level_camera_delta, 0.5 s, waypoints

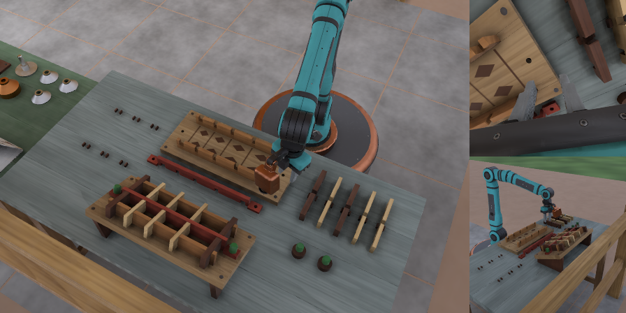R 155 1081 718, -1 100 0, 69 1 -72, 36. Camera 1175, 0 81 59, 100 0 0

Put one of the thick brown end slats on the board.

R585518466500465499500
